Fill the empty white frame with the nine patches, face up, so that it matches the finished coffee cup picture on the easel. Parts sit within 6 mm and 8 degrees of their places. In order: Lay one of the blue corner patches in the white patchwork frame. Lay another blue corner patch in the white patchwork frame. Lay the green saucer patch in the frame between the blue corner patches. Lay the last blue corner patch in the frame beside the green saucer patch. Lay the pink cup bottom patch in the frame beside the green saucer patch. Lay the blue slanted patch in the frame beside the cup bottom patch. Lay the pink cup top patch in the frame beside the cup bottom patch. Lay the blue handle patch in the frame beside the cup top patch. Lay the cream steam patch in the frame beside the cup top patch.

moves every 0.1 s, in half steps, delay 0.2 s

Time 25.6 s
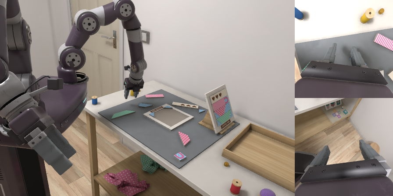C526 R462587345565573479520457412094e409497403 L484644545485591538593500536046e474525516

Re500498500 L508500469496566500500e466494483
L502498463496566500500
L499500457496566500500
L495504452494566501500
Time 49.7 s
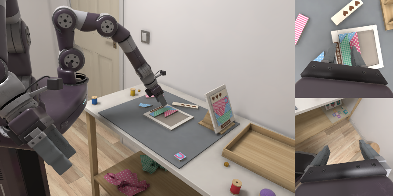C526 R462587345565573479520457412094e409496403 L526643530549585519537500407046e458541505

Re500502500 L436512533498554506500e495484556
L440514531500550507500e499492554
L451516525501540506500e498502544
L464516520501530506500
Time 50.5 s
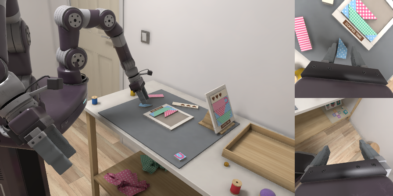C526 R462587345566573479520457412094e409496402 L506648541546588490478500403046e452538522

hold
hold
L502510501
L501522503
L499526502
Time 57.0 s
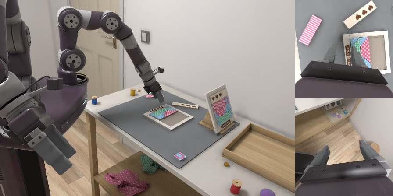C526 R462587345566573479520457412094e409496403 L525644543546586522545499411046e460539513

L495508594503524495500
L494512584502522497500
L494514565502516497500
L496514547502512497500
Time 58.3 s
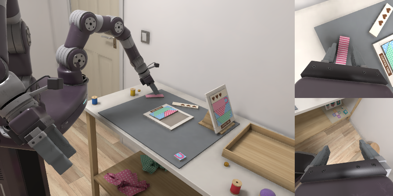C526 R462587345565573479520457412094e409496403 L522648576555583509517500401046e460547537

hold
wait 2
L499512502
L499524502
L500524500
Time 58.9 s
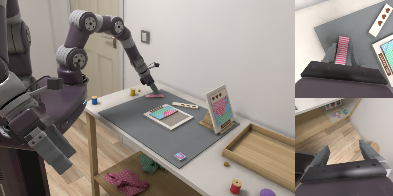C526 R462587345565573479520457412094e409496403 L523648575555583509517500401046e460547537

L500518500
L498510499
L498504499
hold
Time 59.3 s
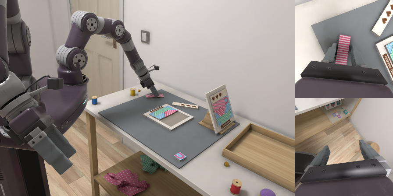C526 R462587345565573479520457412094e409496403 L523653576554583509517500401046e461551538

hold
L498498499500500500487
hold
hold
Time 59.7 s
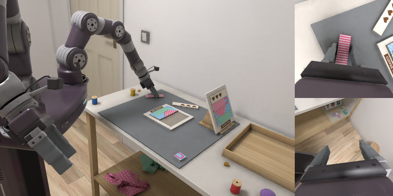C526 R462587345565573479520457412094e409496403 L523654576555583509517500401046e461552538

L500498500500500500496
hold
hold
hold
L499482497501500498504
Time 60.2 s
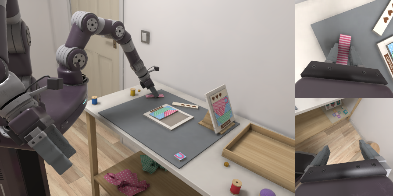C526 R462587345565573479520457412094e409496403 L523654576554583509517500401036e461552538

L500468493501498498500
L507464474500492500500
L517466451499486502500
L529470426499480502500
L534472410500476500500
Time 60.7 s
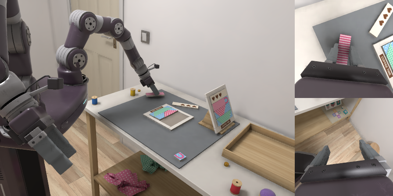C526 R462587345565573479520457412094e409496403 L523649574555583511520500402035e460548535

L536484402500474500500
L536492402500474500500
L535498404500472500500
L535500404498472499500
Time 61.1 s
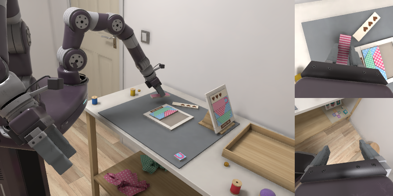C526 R462587345565573479520457412094e409496403 L530643556552583520536500407035e462543521

L535502404498474499500
L535502404500474500500
L533506412500476500500
L529512421498478499500
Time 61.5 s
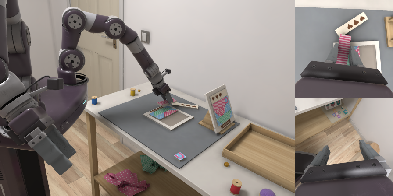C526 R462587345565573479520457412094e409496403 L538644535547583530555499416035e466544506

L523516439498482499500
L516514456500488500500
L507508478
L502502494
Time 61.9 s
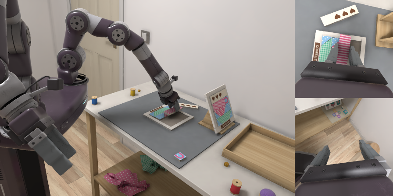C526 R462587345565573479520457412094e409496403 L545646518541583537568499427035e473548496

L499498502498500499500
hold
hold
L497504501
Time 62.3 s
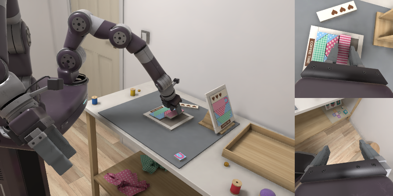C526 R462587345565573479520457412094e409496403 L546648515540584537570499428035e474550494

L497510501
L499512502
L499510502
L496508502
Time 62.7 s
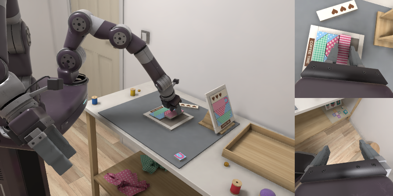C526 R462587345565573479520457412094e409496403 L546649515540584537570499428035e474551494

L496506502
L496502502
L497500501
hold
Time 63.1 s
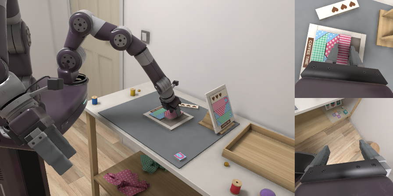C526 R462587345565573479520457412094e409496403 L546651516540584537570499428035e475552494

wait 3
L499498502
hold
L497498501
L497498501
hold
L497498501500500500510
L497498501500500500506
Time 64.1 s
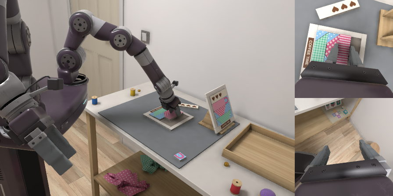C526 R462587345565573479520457412094e409496403 L545651516540584537570498428035e474552494

hold
hold
L500498500
L500486500
L499474494500500500510
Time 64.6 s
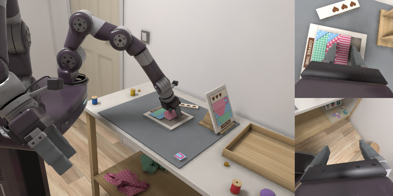C526 R462587345565573479520457412094e409496403 L545651516540584537570499428045e474552495

L498468473500500500505
L497468446500502500500
L495476419
L495484400500504500500
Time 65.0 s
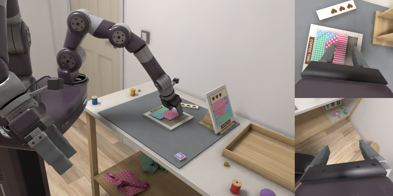C526 R462587345565573479520457412094e409496403 L545646512540584537570498428047e473549493

L496492391500506500500e493502444
L497498389500504500500e496510443
L496500391500504500500e499512442
L496500391500504500500e501512443
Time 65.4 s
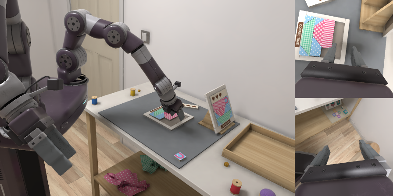C526 R462587345565573479520457412094e409496403 L545643491542583536567499426046e472547483

L497500389500506500500e501514443
Re500498500 L497500389e500520445
L496502391497504501500
L496506391498506499500
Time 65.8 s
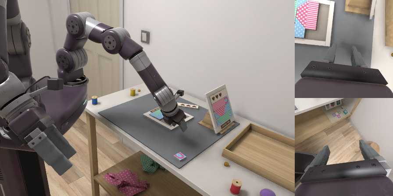C526 R462587345565573479520457412094e409497404 L544643467543583536565499424046e472550471

L495512400500506500500
L498514411
L499514431
L498514451498504499500
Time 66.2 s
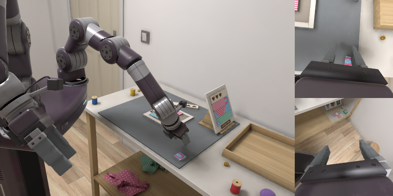C526 R462587344565573479520457412094e409497403 L543645445543583535563500422046e473556459

L499508476
L499502494
hold
hold
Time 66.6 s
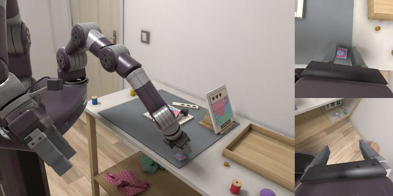C526 R462587344565573479520457412094e409497403 L543648435544583534561499421046e473561453

hold
hold
L498498503
hold
L500498504
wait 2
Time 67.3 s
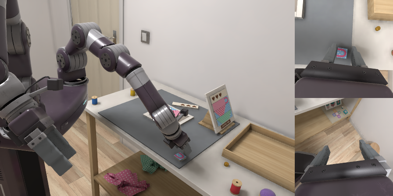C526 R462587344565573479520457412094e409497403 L543648436544583533561499421046e473561453

hold
Re504490490 L494512498
L489526495
L492526497
L496518500
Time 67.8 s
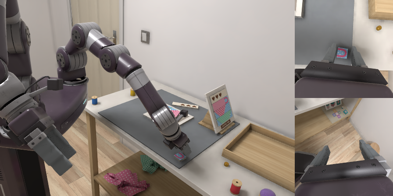C526 R462587344566573479520457412094e409496403 L543650435544583533561499421046e473562452

L499508502
L499504502
hold
L499498502500498500500
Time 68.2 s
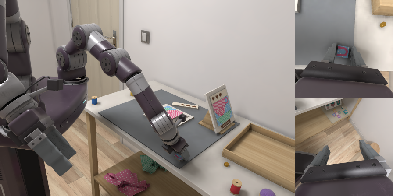C526 R462587344565573479520457412094e409495402 L542654435544583533561499421046e473565451

L499498502500498500487
hold
hold
L498498503500500500496
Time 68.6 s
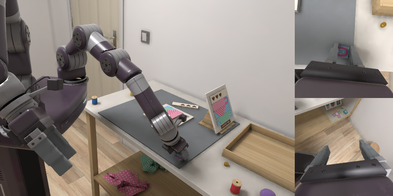C526 R462587344565573479520457412094e409495402 L542654435544583534562499422036e474565451

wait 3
L499484502498500499504
L498468506498504499500
L497462527500518500500
L492466554502534501500
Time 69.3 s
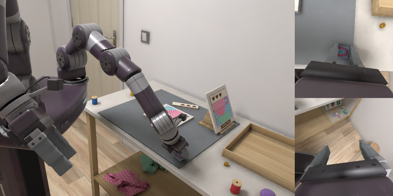C526 R462587344565573479520457412094e409495402 L542652435544583533562498421035e473564452

L488468582502550501500
L484472599500560500500
L483484605500566500500
L483494605502568501500
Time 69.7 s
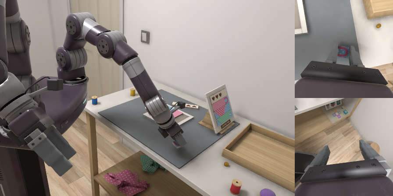C526 R462587344565573480520457412094e409495402 L541645448552583520536499407035e469551462

L482498602502568501500
L480500601501568503500
L480502601501568503500e497492583
L480504601500566500500e518492580
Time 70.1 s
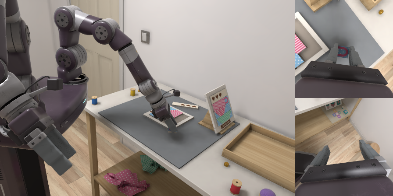C526 R462587345566573480520457412094e409495402 L537643470556583493487500401035e461544483

Re499502502 L483508594500562500500e533496578
L485512583500554500500e535506572
L486516567500542500500
L490514548500530500500
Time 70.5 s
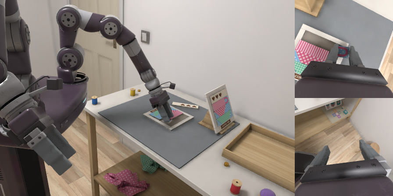C526 R462587345566573480520457412094e410495402 L533645491546583469443501418035e463542500

L494508525502516501500
L499502509502506501500
hold
hold
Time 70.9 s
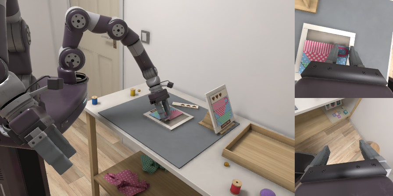C526 R462587345565573479520457412094e409495402 L531648500539583461429501430035e468545509

hold
hold
L499498497
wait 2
L498498499
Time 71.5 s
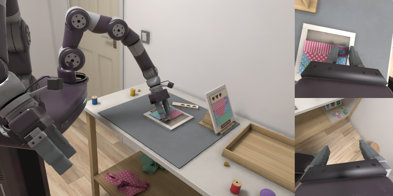C526 R462587345565573479520457412094e409495402 L532648500539584461428501430035e468545509

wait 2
L498504499
L498510499498498499500
L498512499
L500510500
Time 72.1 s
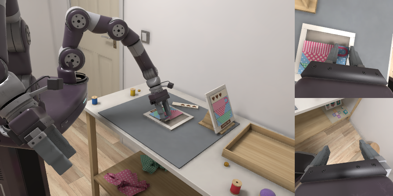C526 R462587345565573479520457412094e409495402 L532648499539584461429501430035e468546509

L499508502
L498506503
L498504503
hold
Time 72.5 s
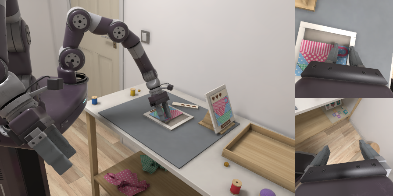C526 R462587345565573479520457412094e409495402 L532651499539583461429500429035e468548510

hold
L498500499500500500510
L498500499500500500506
hold
hold
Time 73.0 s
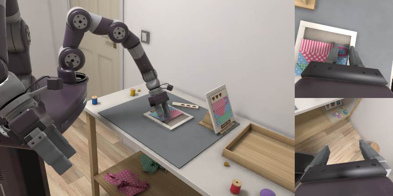C526 R462587345565573479520457412094e409495402 L532651500540583461429501429044e468548510

L498498499
L500486500
L502474504500500500505
L517468522500494500500
L533470545500484500500
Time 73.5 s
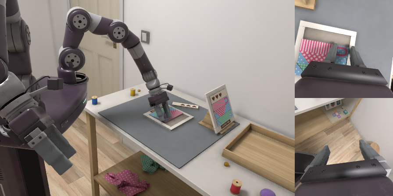C526 R462587345565573479520457412094e409495402 L532650500540583461429501429041e468547510

L550476570500476500500
L562484585500472500500
L567492592500470500500
L567498592500468500500
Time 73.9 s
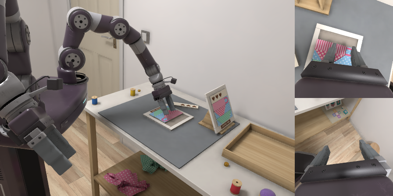C526 R462587345566573479520457412094e409495402 L538644508543583465436500423047e470545513

L568500594501468498500
L567504592503468499500
L561510586503472499500
L553512577501474498500
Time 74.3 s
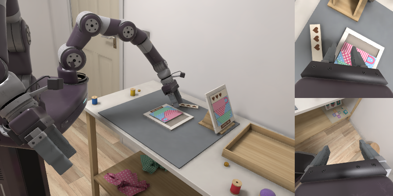C526 R462587345566573479520457412094e409495402 L552644528549583475455499411047e477549521

L542514560501478498500
L531512541501484498500
L517506522
hold
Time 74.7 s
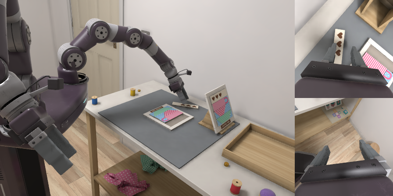C526 R462587345565573479520457412094e409495402 L564647544553584484472499404047e483558527

hold
hold
hold
L498510496
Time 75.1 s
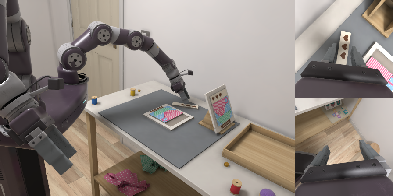C526 R462587345565573479520457412094e409495402 L566648547553583486475500403047e484560529

L498522496
L498524496
L498516499
L498510499
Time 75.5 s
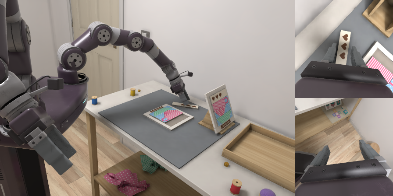C526 R462587345565573479520457412094e409495402 L566651546554583486475500403047e485562529

hold
hold
L498498499500500500487
hold
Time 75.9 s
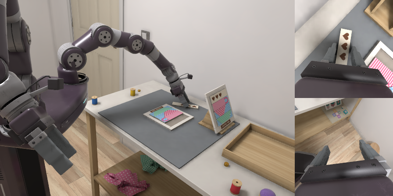C526 R462587345565573479520457412094e409495402 L566653546554583486475500403047e485564529

hold
L497498498500500500497
hold
L498498499500500500496
hold
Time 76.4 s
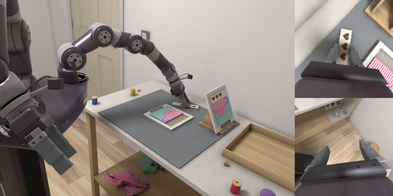C526 R462587345565573479520457412094e409495402 L566654546553583486475500403036e485564529

hold
L498482499500500500504
L498468496500498500500
L491462480500486500500
L483464460500470500500
L473466438500456500500
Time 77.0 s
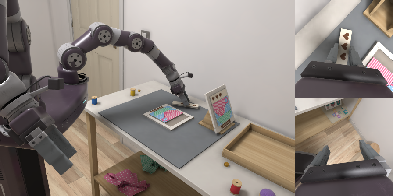C526 R462587345565573479520457412094e409495402 L566651546554583486476500403035e485562528

L467472425500448500500
L465484421500444500500
L465494421500442500500
L465500421500442500500
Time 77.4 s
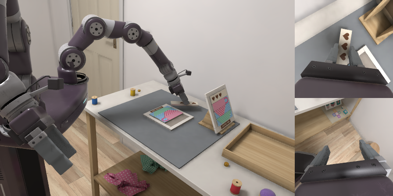C526 R462587345565573479520457412094e409495402 L561644535556583502505499400035e482548517

L464504422499444502500
L465510428501448503500
L467514436502452501500
L473516449500462500500
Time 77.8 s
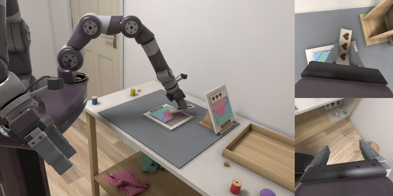C526 R462587345565573479520457412094e409495402 L555644518550583524545498411035e484540501

L480514464500474500500
L489508481499486502500
hold
hold
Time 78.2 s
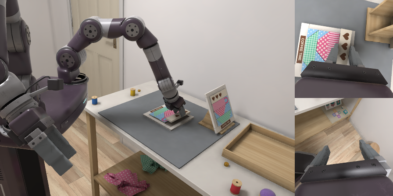C526 R462587344565573479520457412094e409495402 L549647507541583537568499427035e487541489

hold
L498498499
hold
L497502501
L497508501
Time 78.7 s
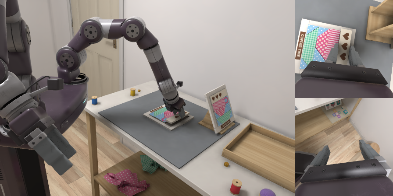C526 R462587345565573479520457412094e409495402 L549648506540584538570499428035e488541488

L497512501
L499510502
L499508502
L497508501
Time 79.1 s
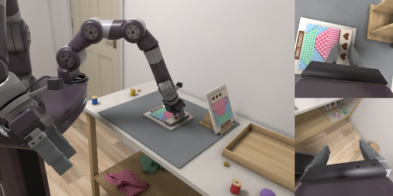C526 R462587345565573479520457412094e409495402 L549649506540584538570499428035e488543488

L497506501
hold
hold
hold
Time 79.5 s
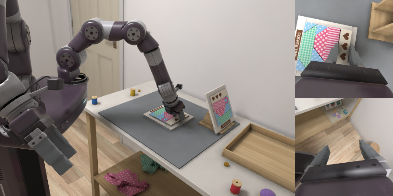C526 R462587345565573479520457412094e409495402 L549651506540584538570499428035e489544488

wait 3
L497498501
hold
hold
L497498501498500499510
L497498501498500499506
hold
hold
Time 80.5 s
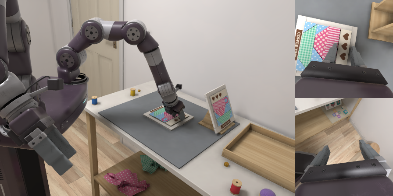C526 R462587345565573479520457412094e409495402 L548651506540584537570498428045e489544488

L499492502
L499480502
L491462492501500498508
L475446477
